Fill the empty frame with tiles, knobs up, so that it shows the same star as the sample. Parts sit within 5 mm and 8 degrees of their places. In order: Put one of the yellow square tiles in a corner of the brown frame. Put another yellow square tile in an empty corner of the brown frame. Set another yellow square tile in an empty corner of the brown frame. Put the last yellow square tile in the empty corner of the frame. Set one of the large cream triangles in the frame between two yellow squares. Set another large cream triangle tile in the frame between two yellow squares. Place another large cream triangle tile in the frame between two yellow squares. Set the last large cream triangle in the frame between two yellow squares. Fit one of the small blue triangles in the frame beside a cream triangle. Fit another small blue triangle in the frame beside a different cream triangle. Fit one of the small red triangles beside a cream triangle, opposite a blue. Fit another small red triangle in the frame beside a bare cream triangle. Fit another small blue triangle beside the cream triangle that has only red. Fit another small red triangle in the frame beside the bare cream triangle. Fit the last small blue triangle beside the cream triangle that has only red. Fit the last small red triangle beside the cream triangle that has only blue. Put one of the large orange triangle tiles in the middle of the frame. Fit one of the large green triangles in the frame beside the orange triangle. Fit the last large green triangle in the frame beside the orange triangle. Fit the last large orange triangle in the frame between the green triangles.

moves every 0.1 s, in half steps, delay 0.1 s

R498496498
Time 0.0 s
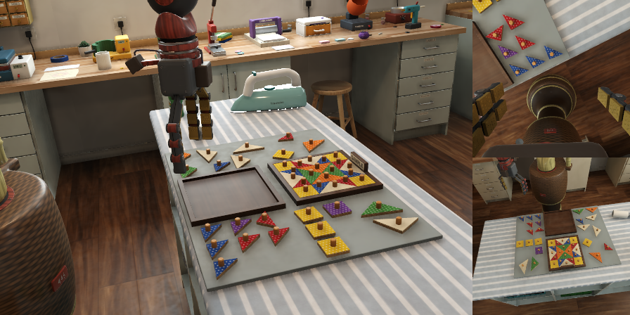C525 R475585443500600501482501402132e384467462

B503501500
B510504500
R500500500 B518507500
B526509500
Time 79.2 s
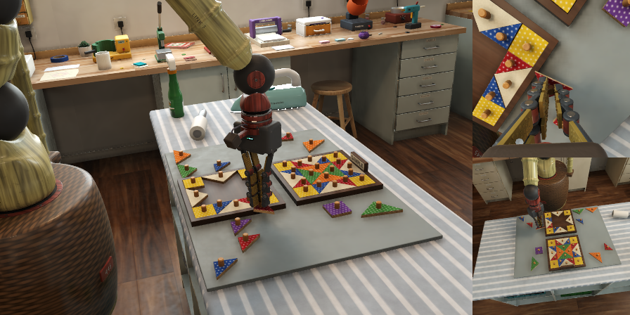C525 R505630482501600500579500439008e433483478

R436492588500464500500
R427496597500460500500
R424498602502458502500
R428498601502460502500
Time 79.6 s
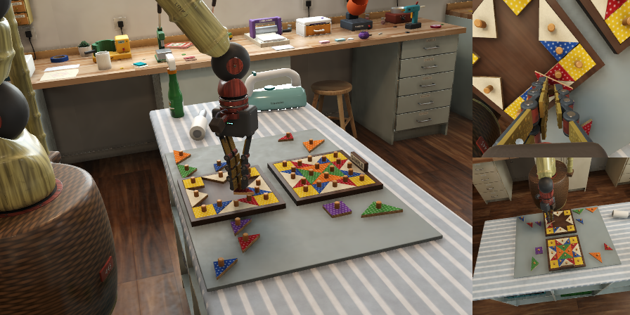C525 R492628501501600499592499461008e424479486

R434502591502462502500
R441506578502468502500
R457508558504476502500
R472506538504484502500
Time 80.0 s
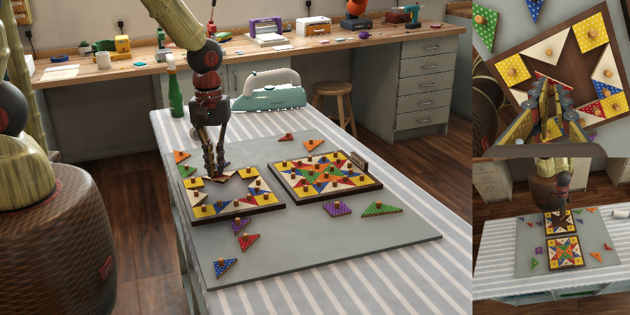C525 R478629521501600499599499488008e418478494

R486502516
hold
R498496498500500500500
hold
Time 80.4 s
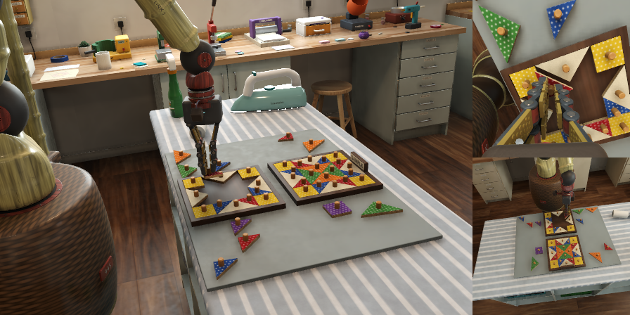C525 R474630526500600500600500495008e417478496

hold
R498508500
R498518500
R498522498
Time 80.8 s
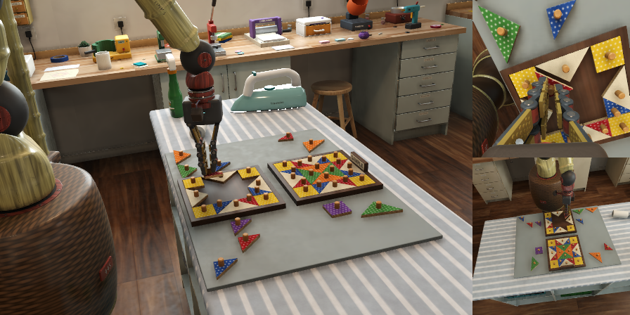C525 R474631527500600500600500495008e417478497

R498520498
R496514498
R496508500
R494502503
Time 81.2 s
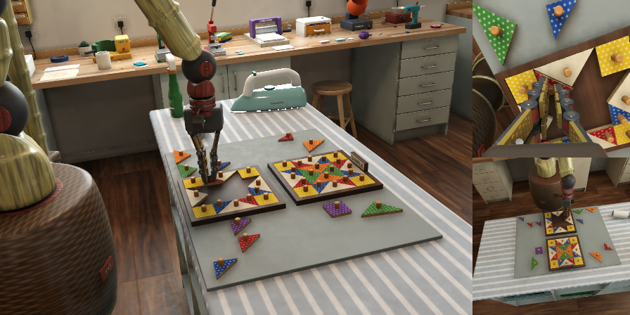C525 R474636527500600500600500495008e420481498

R493500505500498500515
R492498503
hold
hold
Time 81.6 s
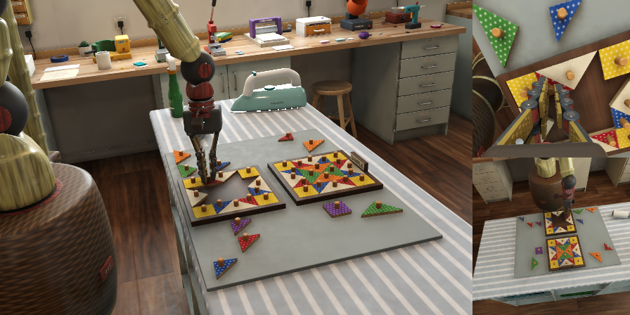C525 R473637528500600500600500496008e420481499

hold
hold
hold
R500496498
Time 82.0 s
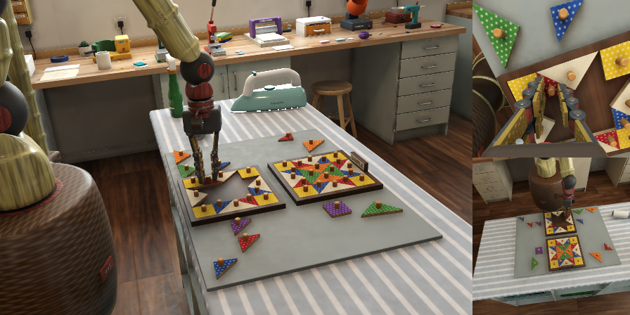C525 R473637528500600500600500496024e420481499

hold
hold
hold
R498484498
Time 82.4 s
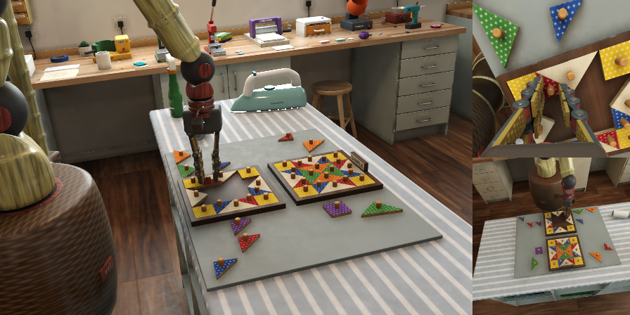C525 R473637528500600500600500496024e420481499

R498474500
R499470512502494498500
R503474526500484500500
R510482553500466500500
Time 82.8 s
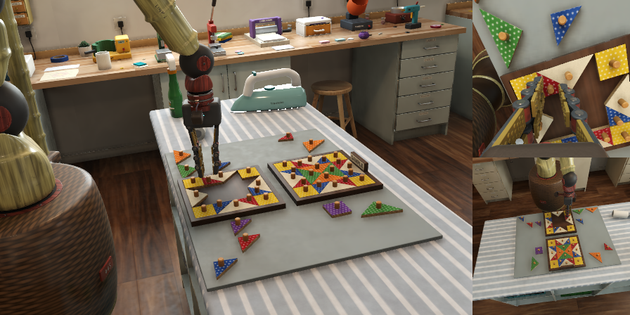C525 R473632530500600500600500499024e418479498

R517490576500452500500
R518498586500446500500
R516502585500448500500
R512504563502460500500
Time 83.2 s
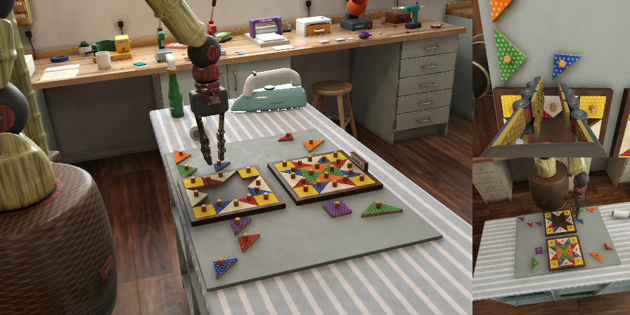C525 R477631546500600499594500534024e420482506

R507502539502474500500
R500500516502488500500
hold
R498498496502500500500
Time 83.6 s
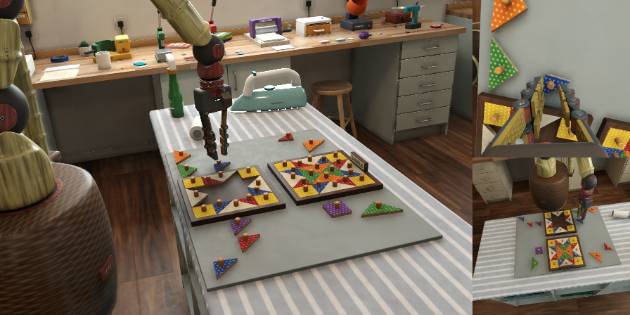C525 R479632555500600500587500550024e422485512

hold
hold
R498508500
R498518498
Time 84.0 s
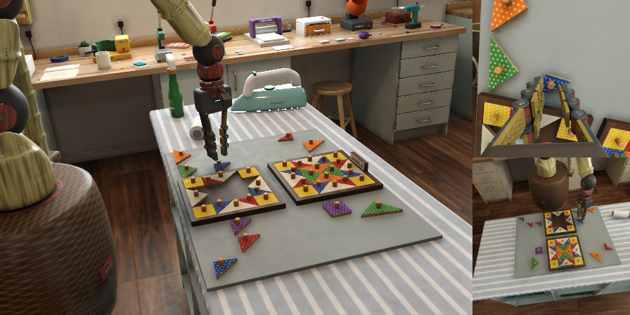C525 R479633554500600500587500550024e423485511

R498522498
R500518498500500500476
R498510498
R498504498
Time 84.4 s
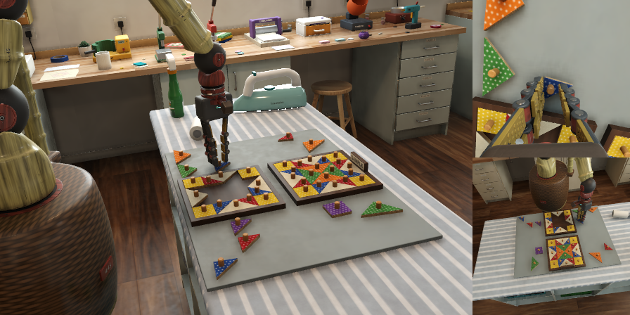C525 R479638554500600500587500550024e425488513

hold
hold
hold
hold
